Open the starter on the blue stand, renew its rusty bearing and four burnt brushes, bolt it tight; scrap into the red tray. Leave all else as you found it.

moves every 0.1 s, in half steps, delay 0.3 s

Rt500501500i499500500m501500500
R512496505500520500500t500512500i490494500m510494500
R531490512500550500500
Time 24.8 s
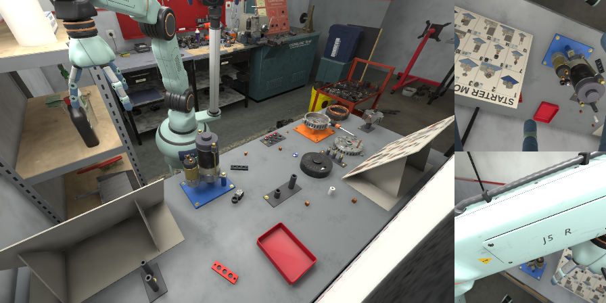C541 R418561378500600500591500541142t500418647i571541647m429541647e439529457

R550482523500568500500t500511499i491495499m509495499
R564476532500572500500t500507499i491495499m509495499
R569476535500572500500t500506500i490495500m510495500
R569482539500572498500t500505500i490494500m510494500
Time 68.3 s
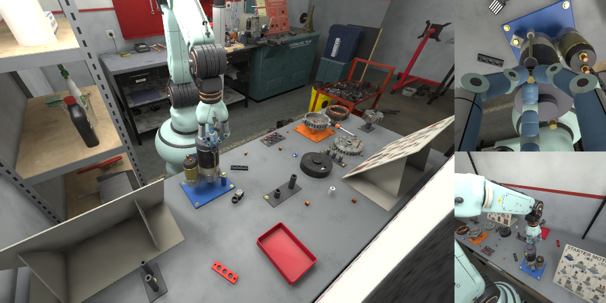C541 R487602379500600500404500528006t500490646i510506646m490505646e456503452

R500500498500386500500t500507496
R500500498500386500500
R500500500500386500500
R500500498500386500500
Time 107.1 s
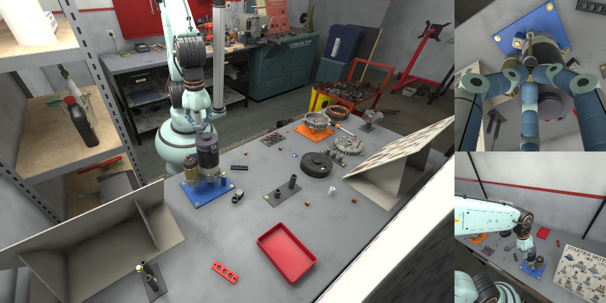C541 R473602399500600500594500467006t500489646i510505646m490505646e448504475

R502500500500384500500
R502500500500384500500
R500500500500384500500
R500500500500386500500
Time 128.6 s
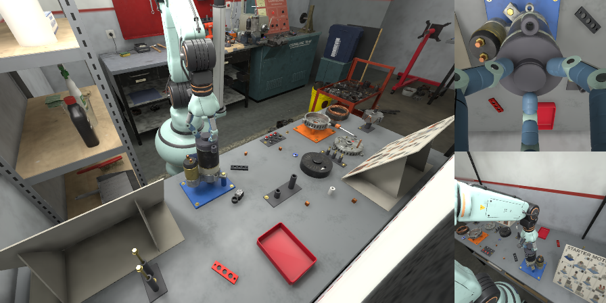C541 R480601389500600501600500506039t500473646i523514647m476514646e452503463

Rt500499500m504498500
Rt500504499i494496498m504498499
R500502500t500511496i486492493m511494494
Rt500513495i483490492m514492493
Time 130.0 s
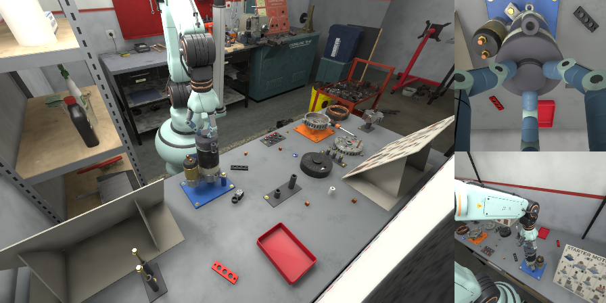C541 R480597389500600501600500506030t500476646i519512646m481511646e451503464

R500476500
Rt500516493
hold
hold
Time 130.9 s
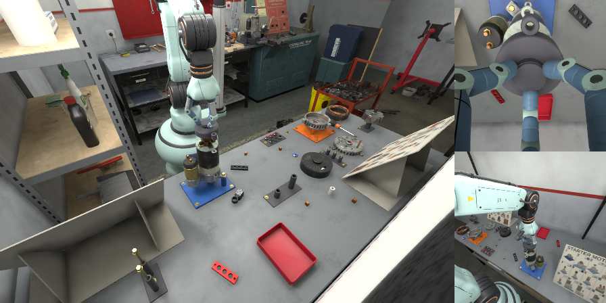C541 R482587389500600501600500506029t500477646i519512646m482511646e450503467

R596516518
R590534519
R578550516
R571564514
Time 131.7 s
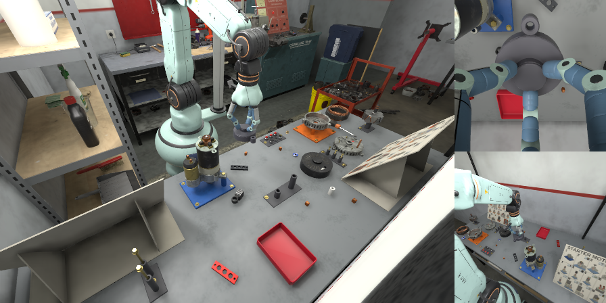C541 R515599396499600500600501505029t500477646i519512646m482511646e456503453

R559584512
R553584510
R549588509
R539592507
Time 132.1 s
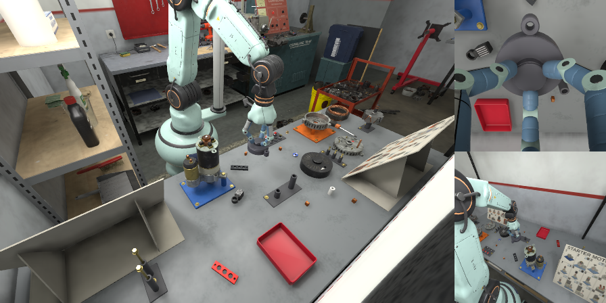C541 R529617398499600500600501505029t500477646i519512646m482511646e469506443

R530594505
R516588504
R504574501
R500554500
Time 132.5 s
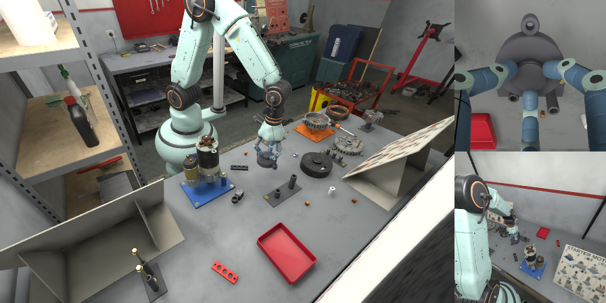C541 R539636400499600500600501505029t500477646i519512646m482511646e484513435

R500536500
R500518500
R498506501
hold
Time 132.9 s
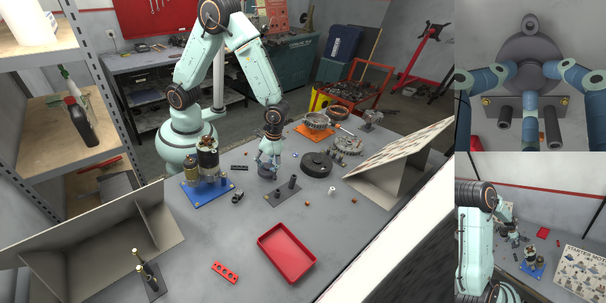C541 R540651400500600500600500505029t500477646i519512646m482511646e494520429

hold
R500506500m517490491
R500514500
R500516500
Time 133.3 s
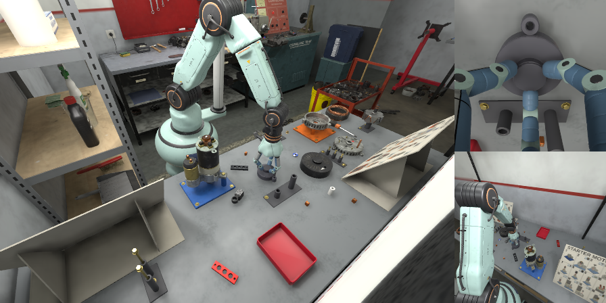C541 R540652400500600500600500505029t500477646i519512646m482511646e495521428

R500512500
R500508500
hold
hold
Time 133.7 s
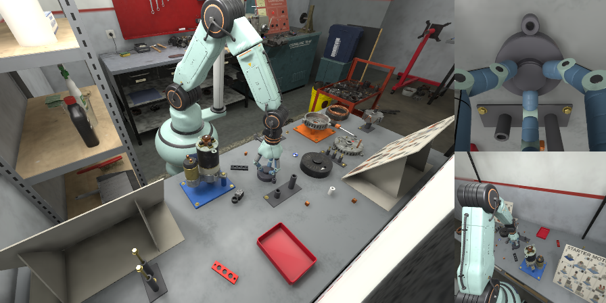C541 R540655400500600500600500505029t500477646i519512646m481511646e496522427

Rt500508497i489493495m509495496
R500502500t500499500i499500500m501500500
R500500500t500498500i502501500m498501500
R500496500t500496500i504502500m497502500
R500478500t500496500m497502500
R498454500
R492430500t500499500i503501500m497501500
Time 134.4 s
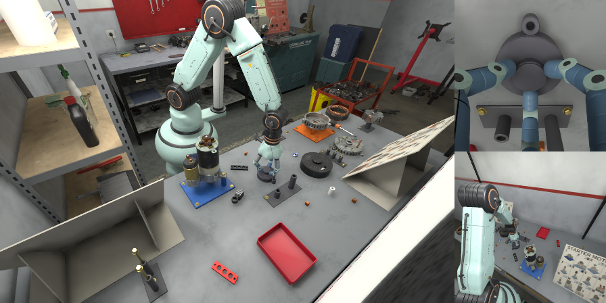C541 R540655400500600500600500505033t500474646i521513647m480512646e497522427

R482414498m497501500
R467406492
R455406490t500499500
R445408489
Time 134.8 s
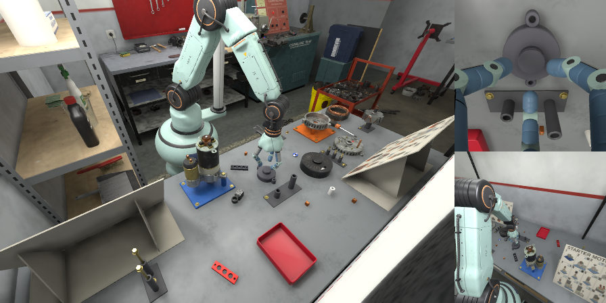C541 R539644400500600500600500505040t500471646i524514647m477514646e491518430

R441412488
R437414488
R435416487
R433418487
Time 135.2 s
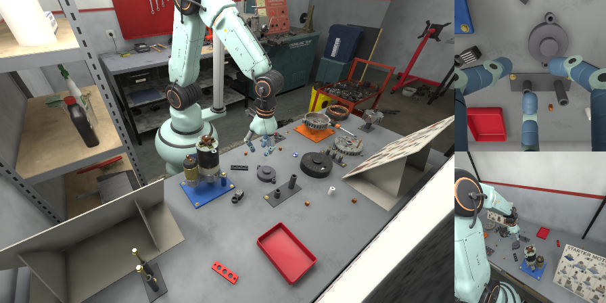C541 R529623398501600500600499505042t500470646i525515647m475514646e475509439

R432420484
R426428485
R420442483
R408462481
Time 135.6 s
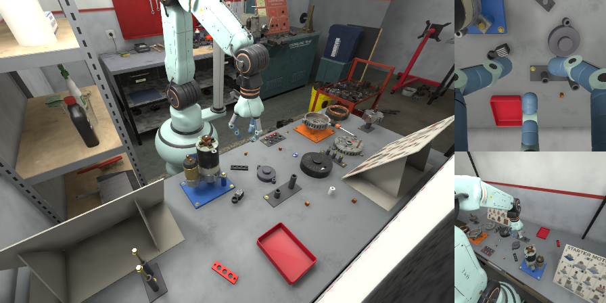C541 R514604396501600500600499505043t500470646i525515647m475514646e460504449

R400478479
R406490480
R418500483
R447514488
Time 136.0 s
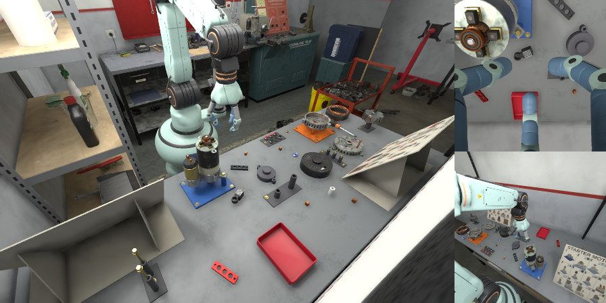C541 R495593392501600500600499506043t500470646i525515647m475514646e451503460

R475526492
R493520496
hold
hold
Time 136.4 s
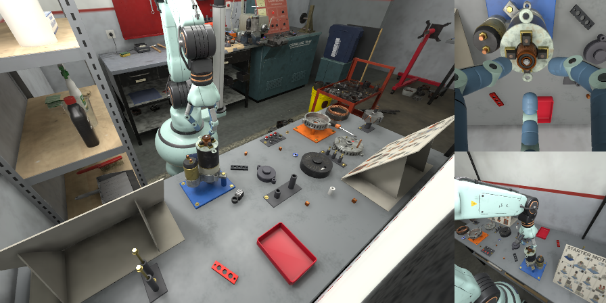C541 R481594389501600500600499506043t500470646i525515647m475514646e450503466

hold
R500512498
R500524500
R500528500
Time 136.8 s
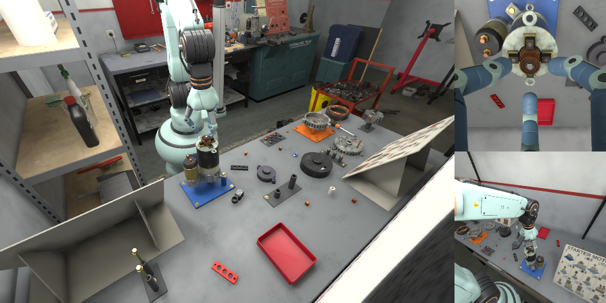C541 R480596389500600500600500505043t500470646i525515647m475514646e451503465

R500526500
R500522500
R500514500
hold
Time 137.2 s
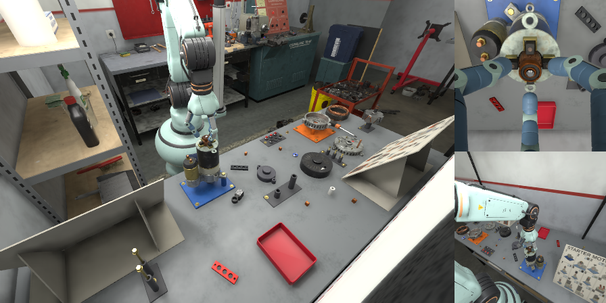C541 R480601389500600500600500505043t500470646i525515647m475514646e451503464

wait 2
Rt500504500i496497500m504498500
hold
Rt500504500i496497500
Rt500504500i495498500m504498500
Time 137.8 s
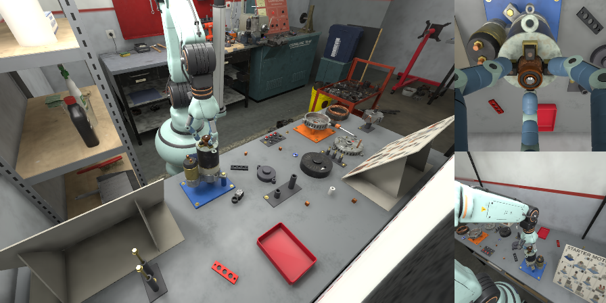C541 R480603389500600500600500505043t500470646i525515647m475514646e452503462

Rt500504500i495498500
Rt500504500i495498500m503498500
Rt500504500i496497500m504498500
Rt500504500i496497500
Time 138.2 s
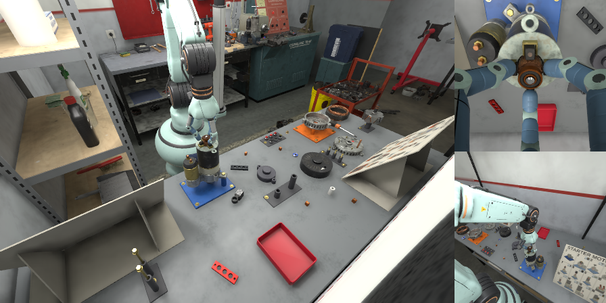C541 R480603389500600500600500505033t500475646i521512647m479512646e452503462

Rt500504500i500499499m504498500
Rt500499500i500500499m504498500
Rt500499500m504498500
Rt500511495i485491493m512493494
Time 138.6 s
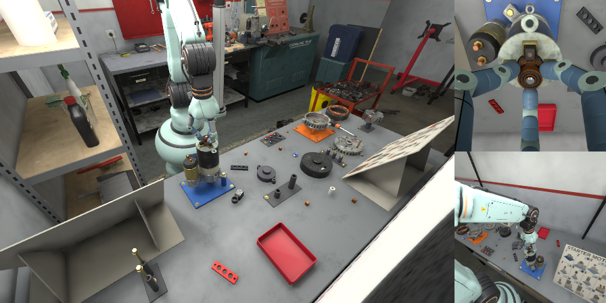C541 R480603389500600500600500505024t500480646i517510647m483510646e452503462

Rt500520490i475485485m522487485
Rt500519491m521488486
Rt500520490i474484483m523487484
R500496500
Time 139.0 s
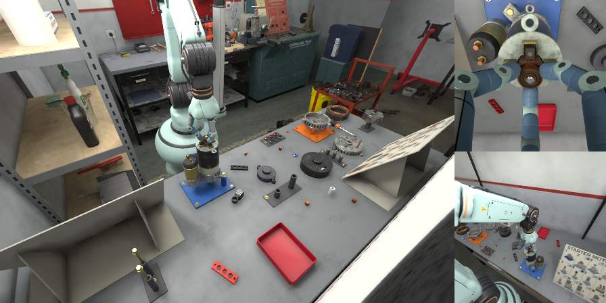C541 R480603389500600500600500505020t500481646i516509646m486508646e452503462

R500492500
R500490500t500521489i473483481m524486483
R498488501t500524487i471481478m527485480
R500488500
R500484500
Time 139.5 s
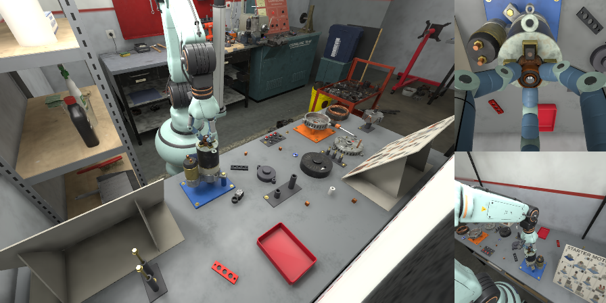C541 R480603389500600500600500506018t500482646i515510646m486508645e452503462

R500480500
R500484500
hold
hold
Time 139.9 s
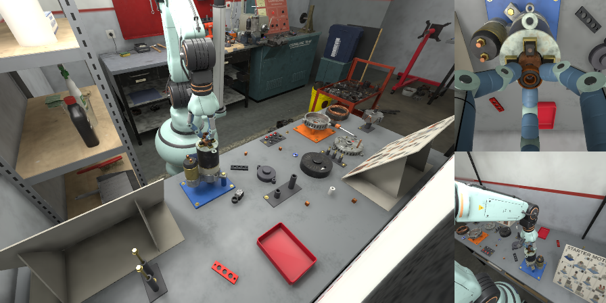C541 R480600389500600500600500505018t500482646i515510646m486508645e451503464

hold
R506484493t500520490i476483483m522489486
R514470483498500500500t500516492i479485486m518491489
R533478463t500514494i482487489m515493492
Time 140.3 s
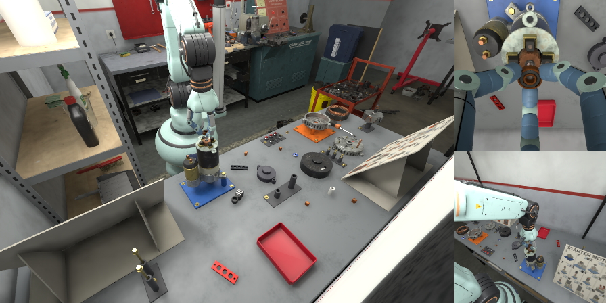C541 R480598389500600500600500505018t500482646i515510646m486508645e451503464

R550494442499500498500t500512494i484488490m513494493
R560504428499500498500t500511495i485489491m511495494
R565510425496500499500t500512494
R564520427496500499500
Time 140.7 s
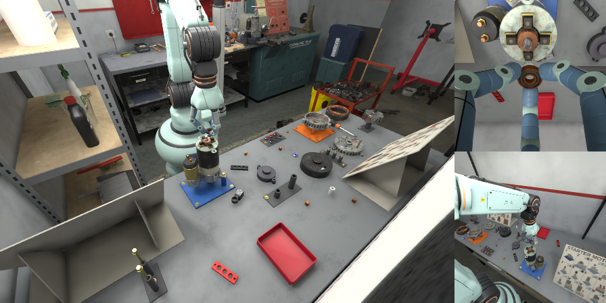C541 R485594383500600499600500505019t500481646i515509646m486508645e452503461

R562528428497500497500t500512495i486490492
R559540430497500497500t500511495m511495495
R558548433497500497500i487490492
R557552433497500497500m510495495
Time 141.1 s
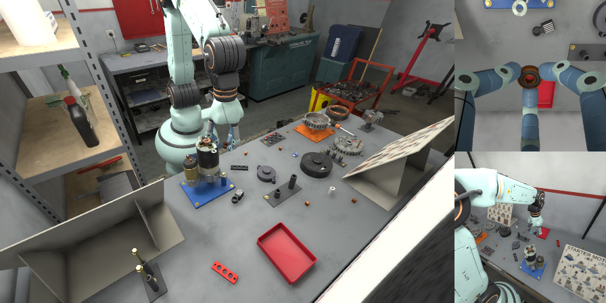C541 R499597367501600498600499505019t500481646i515509646m486508646e460505444

R554552435495500497500
R556552435
R556552435497500497500
R557552433497500497500t500510496i487491493m510496496
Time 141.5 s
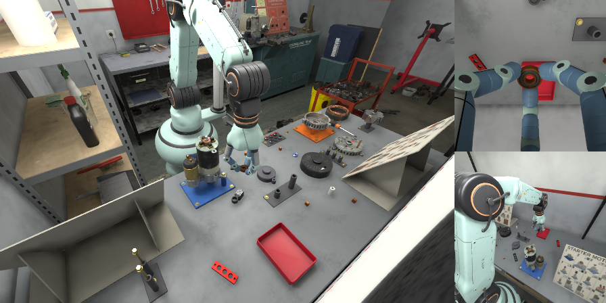C541 R511607352502600496600498505020t500481646i515509646m486508646e470511427

R557552433497500497500
R556552435497500497500
R557554433
R556554435
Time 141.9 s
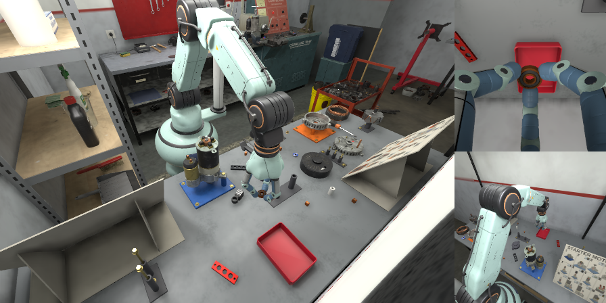C541 R524618337503600494600497506020t500481646i515509646m486509646e480522412

R554556436
R551562440
R545572447
R534584461
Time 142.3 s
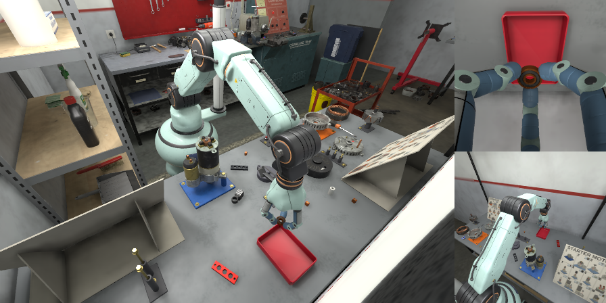C541 R536630323504600494600497506020t500481646i515509646m486509646e490538399

R520590474
R509582486
R503568495
R500548500
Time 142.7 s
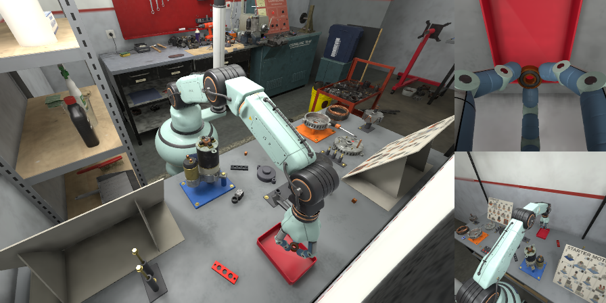C541 R545647313504600494600497506020t500481646i515510646m485509646e497559389

R500530502
R500514500
hold
hold
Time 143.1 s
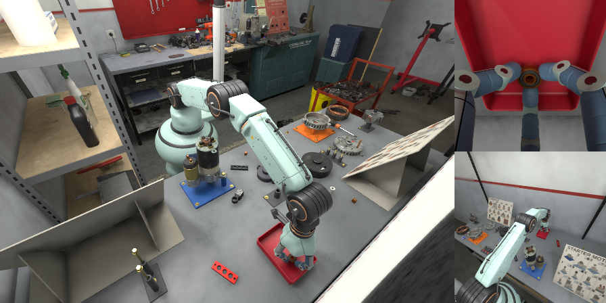C541 R545660312504600493600496506020t500481646i515510646m486509646e499568386

R500500500t500508497i490493495m507497497
R500498500t500503499i497497498m502499499
Rt500499500i501500500m499501500
R500494500t500497500i503501500m497502500
R500474500t500495500i504502500m496502500
R500450500t500494500i505503500m494503500
R498428501500496500500t500497500i504502500
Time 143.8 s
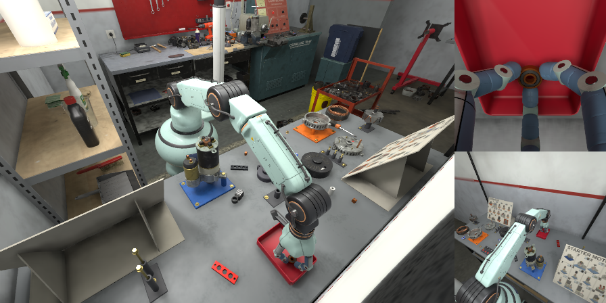C541 R545661312504600493600496506022t500480647i516510647m485509646e499569385

R494414507500490500500
R479412522500488502500m499501500
R462412539500488502500
R449420552500490500500
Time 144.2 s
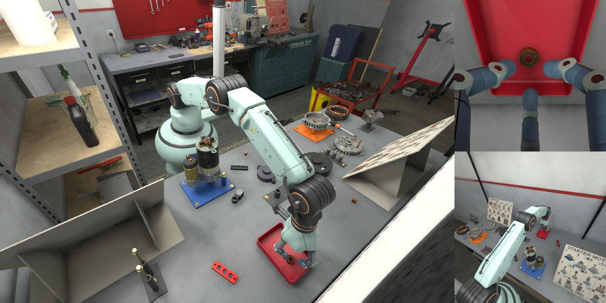C541 R545651312504600493600496507033t500474647i521513647m480512646e498563387

R441432560502490500500
R438440566501488502500
R435444567501488502500
R435444567501488502500
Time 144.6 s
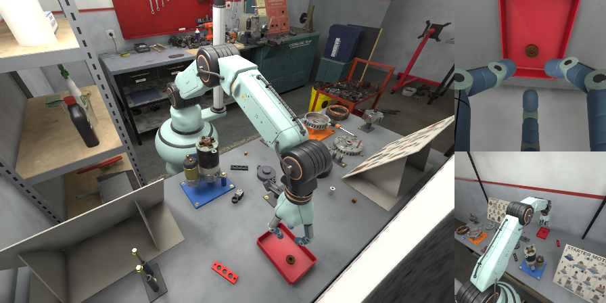C541 R538632319505600492599496516034t500475647i522513647m478513646e492543395

R435446567503488503500
R433446567503488505500
R434446565503490505500
R435444567503490503500
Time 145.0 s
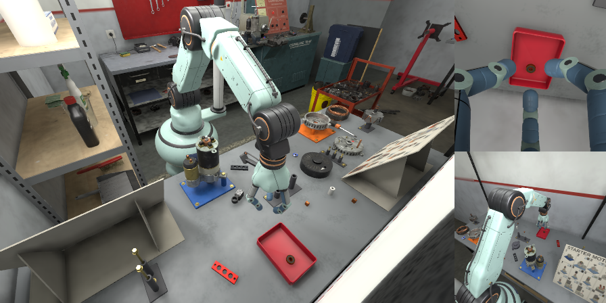C541 R524619334505600493597497525034t500475647i522513647m478513646e481525409

R433444569503488503500
R433446567503488503500
R436448565505488503500
R433456567505488505500
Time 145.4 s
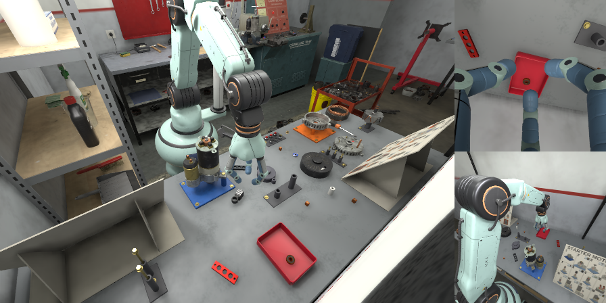C541 R510607349504600494595498533034t500475647i522513647m478513646e471512425

R430468572503488505500
R425482575503488503500
R425492577503488503500
R433500569503490503500
